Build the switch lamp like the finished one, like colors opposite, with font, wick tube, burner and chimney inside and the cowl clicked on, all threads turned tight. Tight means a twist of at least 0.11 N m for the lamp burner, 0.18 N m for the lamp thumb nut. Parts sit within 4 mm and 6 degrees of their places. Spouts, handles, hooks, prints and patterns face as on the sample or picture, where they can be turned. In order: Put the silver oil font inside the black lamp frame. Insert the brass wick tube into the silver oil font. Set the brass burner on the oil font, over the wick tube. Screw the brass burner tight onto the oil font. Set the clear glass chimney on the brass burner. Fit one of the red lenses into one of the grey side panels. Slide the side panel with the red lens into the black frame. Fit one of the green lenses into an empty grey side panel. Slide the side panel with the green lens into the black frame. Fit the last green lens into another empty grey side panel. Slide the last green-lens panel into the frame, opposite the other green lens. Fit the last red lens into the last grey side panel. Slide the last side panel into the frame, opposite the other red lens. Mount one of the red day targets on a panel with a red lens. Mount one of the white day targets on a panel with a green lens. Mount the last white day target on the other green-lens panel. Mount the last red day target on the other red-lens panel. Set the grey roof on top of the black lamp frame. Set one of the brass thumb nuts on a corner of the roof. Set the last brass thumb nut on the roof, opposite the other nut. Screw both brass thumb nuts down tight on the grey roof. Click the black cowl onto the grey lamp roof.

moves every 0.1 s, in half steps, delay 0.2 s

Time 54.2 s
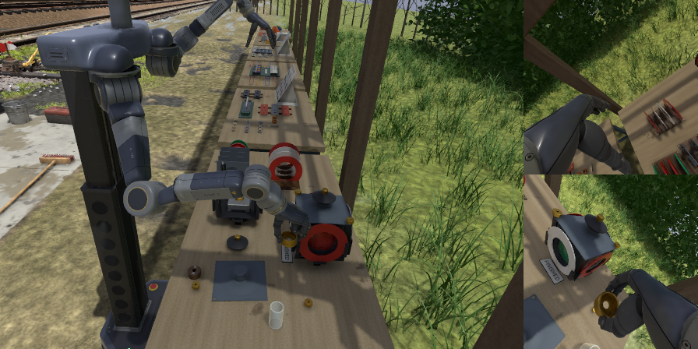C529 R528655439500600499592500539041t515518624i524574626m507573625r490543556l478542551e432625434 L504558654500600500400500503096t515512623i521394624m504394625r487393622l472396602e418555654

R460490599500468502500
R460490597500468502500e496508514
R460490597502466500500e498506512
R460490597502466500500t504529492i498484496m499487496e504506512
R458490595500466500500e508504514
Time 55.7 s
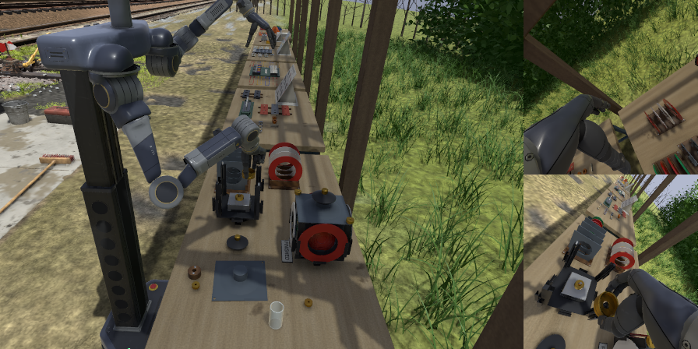C529 R496648521500600500521500598041t516518624i524574625m506573626r490543556l478542551e440629448 L504558655500600500400500503096t515512623i521394624m504394625r487393622l472396602e418555654

R469554573502470498500t501526494i498486497m500489497e519498528
R477576552502474498500t501527493i498485497m500488496e504506524
R483592532502480500500t501528493
R490598514502486500500
R494594502502490500500
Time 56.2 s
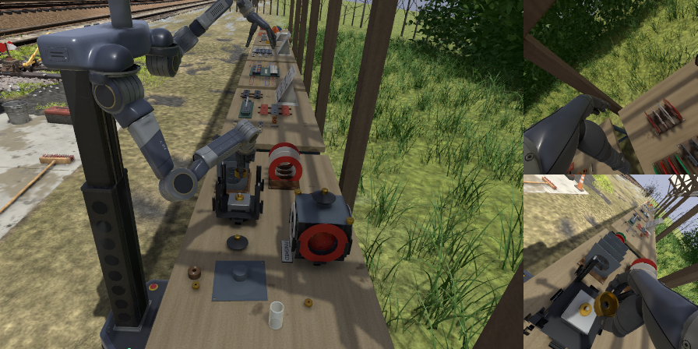C529 R489662541500600499493501600041t515518624i524574625m506573626r490543556l478542551e447628456 L504558655500600500400500503096t515512623i521394624m504394625r487393622l472396602e418555654

R498574498500494500500
R498550498500496498500
R498524498
hold
R498498498
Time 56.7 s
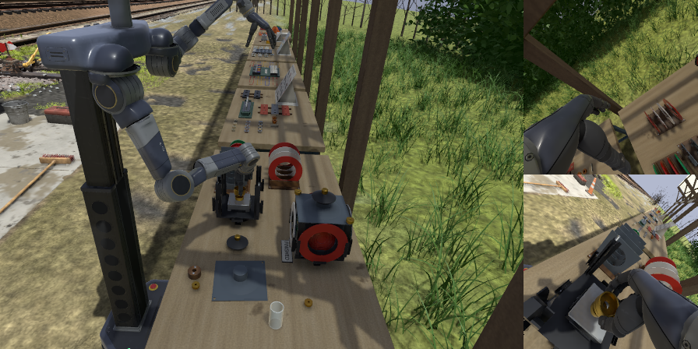C529 R488682542500600500485500599041t515518624i524574625m506573626r490543556l478542551e443631460 L504558655500600500400500503096t515512623i521394624m504394625r487393622l472396602e418555654

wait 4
R498498496
hold
hold
hold
R498500498
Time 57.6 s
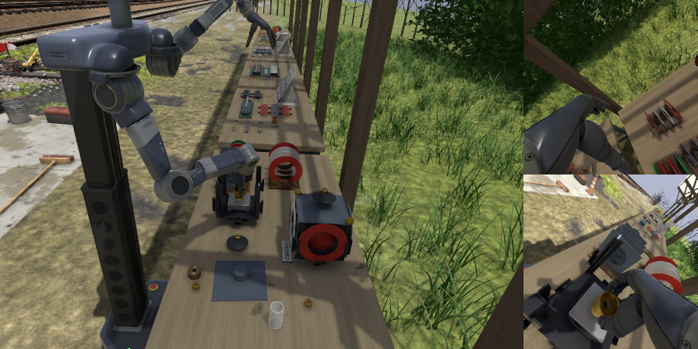C529 R488683542501600500486500599041t515518624i524574625m506573626r490543556l478542551e442632460 L504558655500600500400500503096t515512623i521394624m504394625r487393622l472396602e418555654

R496506496
R496508496502500502500
R496510496
R498508498
R498506498
hold
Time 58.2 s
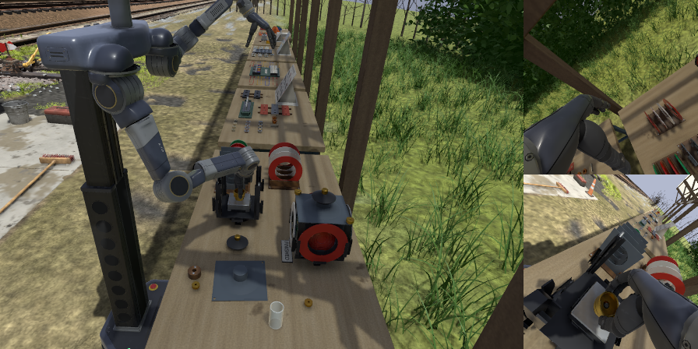C529 R488685541500600501486499599041t515518624i524574625m506573626r490543556l478542551e442632460 L504558655500600500400500503096t515512623i521394624m504394625r487393622l472396602e418555654

hold
R498500498
R498500498500506500500
R498500498498542500500
R498500498498580500500
R496500498500596500500
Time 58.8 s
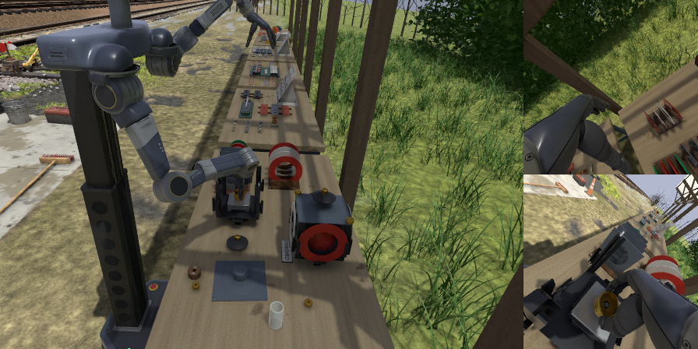C529 R488685541500600501487499599041t515517624i524574625m506573625r490543556l478542551e441632460 L504558655500600500400500503096t515512623i521394624m504394625r487393622l472396602e418555654

R496500498500600500500
R498500498500598500500
R498500498500596500500e439512539
R498500498498594500500e469506531
R498500496498594500500e501502526
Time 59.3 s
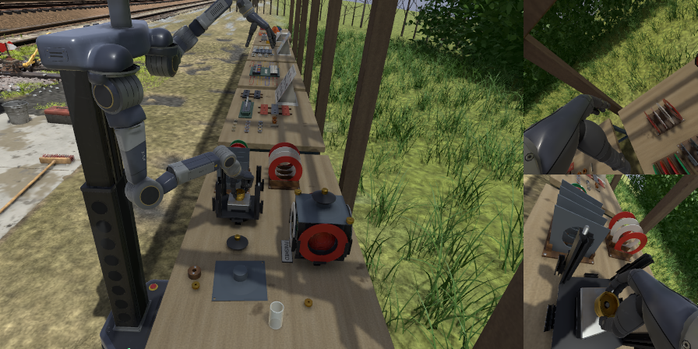C529 R488685541499600501565500576041t514518624i524574625m506573625r490543556l478542551e417641467 L503558655500600500400500503096t515512623i521394624m504394625r487393622l472396602e418555654

R498502496498594500500
R496500498498594500500e559492529
R496500498498596500500
R498500498500600500500
R498500498500600500500
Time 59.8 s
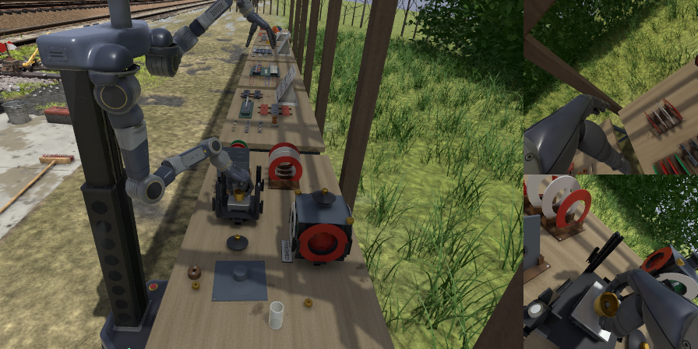C529 R488685541499600500600501499041t514518624i524574625m506573625r490543556l478542551e419641474 L504558655500600500400500503096t515512623i521394624m504394625r487393622l472396602e418555654

R498500498500600502500
R496500498500574502500t504529492i498484496m500487496
R496498500500534502500
hold
hold
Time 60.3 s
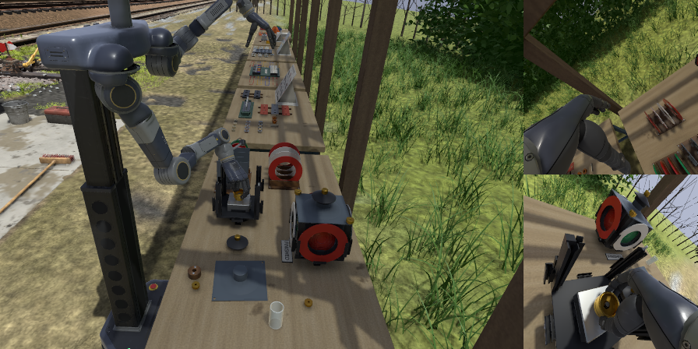C529 R488685541500600500565500424041t514518624i524574625m506573625r490543556l478542551e435635491 L504558655500600500400500503096t515512623i521394624m504394625r487393622l472396602e418555654

Rt503527493i498485496
R498500498t501513498i499493499m500494499
Rt499500500i500500501m500501500
Rt499498500i500501500m500502500
Rt499497500i500502500m500503500
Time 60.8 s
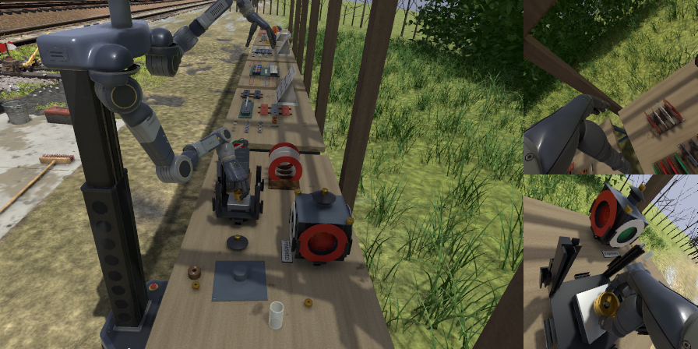C529 R488685541500600500562500421041t515517624i524574625m506573625r490543556l478542551e436634492 L504558654500600500400500503096t515512623i521394624m504394625r487393622l472396602e418555654

Rt500497500i500503500m500503500
Rt500494500i500507500m500507500r500498502l500499502
R498498498t501496500r500499504l500499503
Ri500503500m500504500r500498507l501497504
Rt501500500l501499505
Rr500500504
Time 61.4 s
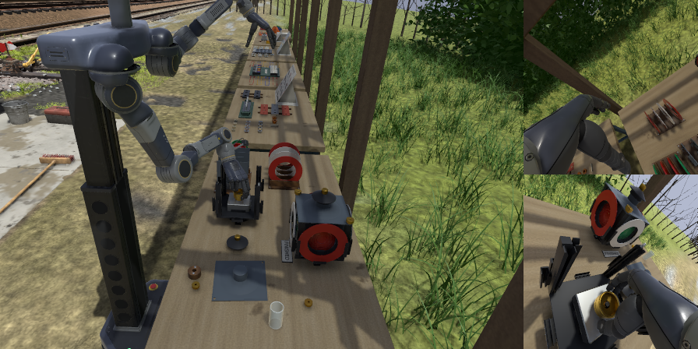C529 R488685541499600500562501422056t514511624i524582626m506582625r490542558l478541552e436634492 L504558655500600500400500503096t515512623i521394624m504394625r487393622l472396602e418555654

Rr500500502l500500503
Rr500500502l500499502
R498500498500474498500l500500502
R498500498500432498500r500500502
R496500498500404500500r500499501l501500501
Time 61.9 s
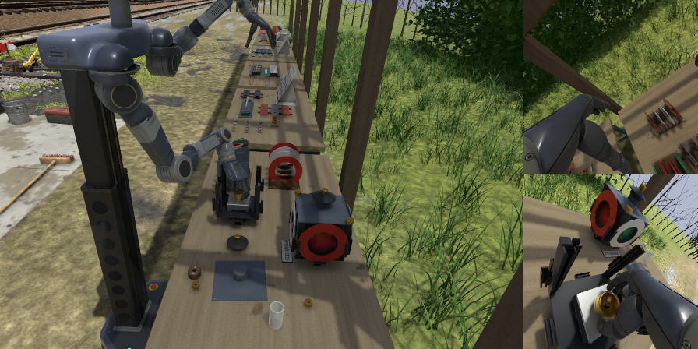C529 R488685541499600500562501422057t515511624i524582626m506583625r490541564l478539558e436634492 L504558655500600500400500503096t515512623i521394624m504394625r487393622l472396602e418555654

R496498498500396500500r500499501
R496498498502400500500
R496500498502404498500
R498500498502406498500
R500498498500412498500
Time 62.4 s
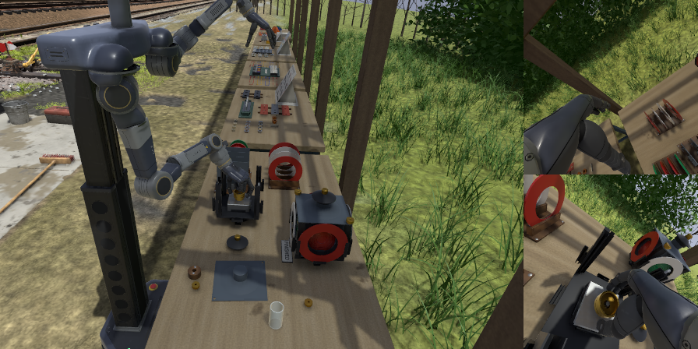C529 R487685541499600500600501491057t515511624i524582626m506583625r490540566l479539559e421641475 L504558654500600500400500503096t515512623i521394624m504394625r487393622l472396602e418555654

R500498498500416498500
R500500498502418498500
R500500496502418500500e526498491
R498498496500412500500
R498498496500404500500
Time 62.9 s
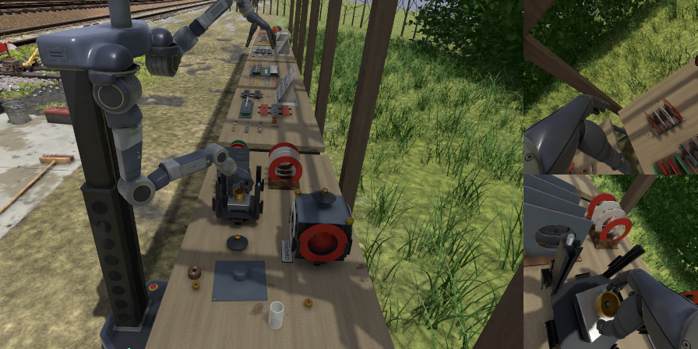C529 R487685541499600500575500566057t515511624i524582626m506583625r490540566l479539559e411642472 L504558655500600500400500503096t515512623i521394624m504394625r487393622l472396602e418555654

R498500498502398500500
R498500498502396500500
R498498498500396500500
R498498498500396500500
R496498500500396500500
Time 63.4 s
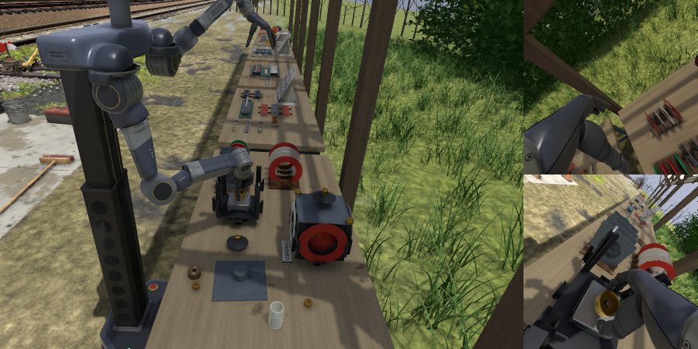C529 R488686541500600500495500600057t515511624i524582626m506583625r490540566l479539559e432638468 L504558654500600500400500503096t515512623i521394624m504394625r487393622l472396602e418555654

R498498500500396500500
R498496500502416500500
R498496500502456500500
hold
hold
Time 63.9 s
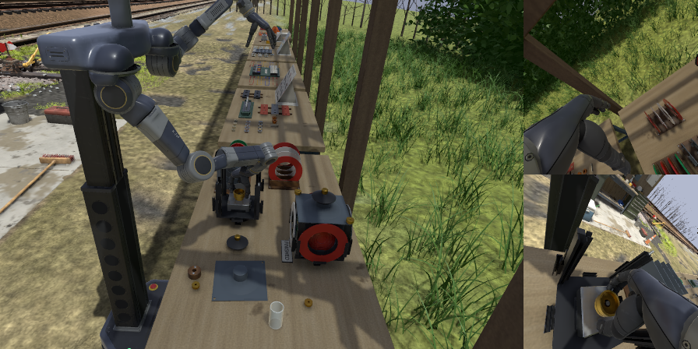C529 R488685541500600500418500557057t515511624i524582626m506583625r490540566l479539559e457623478 L504558655500600500400500503096t515512623i521394624m504394625r487393622l472396602e418555654

hold
hold
hold
R498500498
R498500498
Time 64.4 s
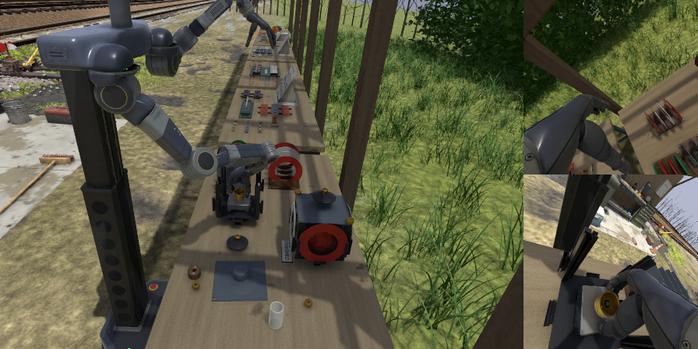C529 R488685541500600500415500552057t515511624i524582626m506583625r490540566l479539559e458622479 L504558654500600500400500503096t515512623i521394624m504394625r487393622l472396602e418555654

R496500498
hold
hold
Rt500504500i499497500m501497500
Rt500512500i499489500m501489500
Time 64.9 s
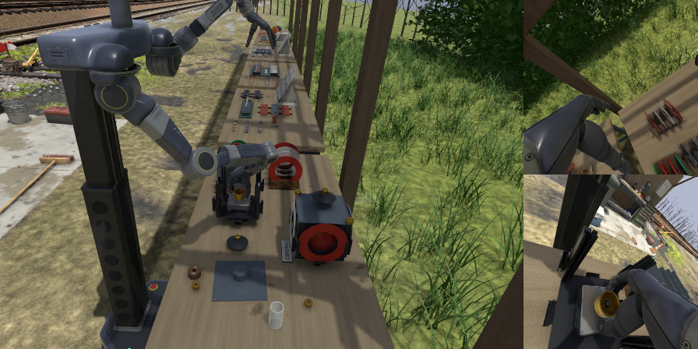C529 R488686541500600500415500552057t515511624i524582626m506583625r490540566l479539559e458622479 L504558655500600500400500503096t515512623i521394624m504394625r487393622l472396602e418555654

Rt500505500i500498500m500498500
Rt500501500i500498499m500498500
Rt500503499i500496499m500498499
Rt500510499i499492499m500493499r500500498l500501498
Rt501515498i499490499m500491498r500500497l500500497
Rt501515497
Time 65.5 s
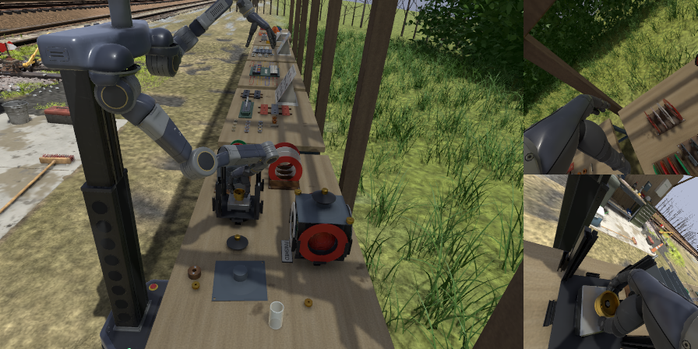C529 R488686541500600500415500552045t515517624i524576625m507577625r490540566l479539559e458622479 L504558655500600500400500503096t515512623i521394624m504394625r487393622l472396602e418555654

Rt501516497i499490498m500492498r500500497l501500498
Rr500500497l501501498
R498498498500504500500l501501498
R498500496500538500500r500500497l500500498e479520470
R498500496500578500500l500500498
R496498496500598500500
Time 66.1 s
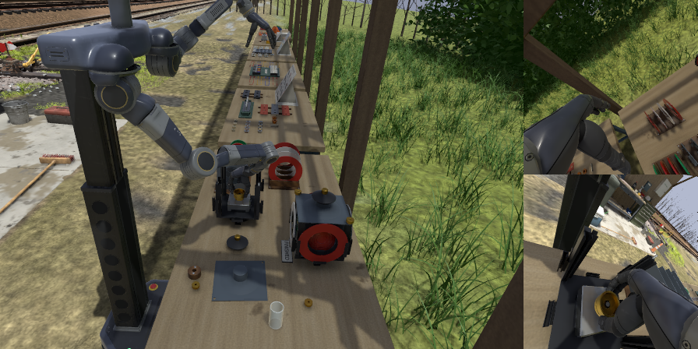C529 R488686541500600500415500553042t515518624i524575625m507575625r490540561l479540555e458622479 L504558655500600500400500503096t515512623i521394624m504394625r487393622l472396602e418555654

R496500496500602500500t502516497r500501497l500501498
R496500498500604500500
R496500498500604500500
R496500498500602500500
R498500500500600500500t503516497m499492498r500501499l500501499
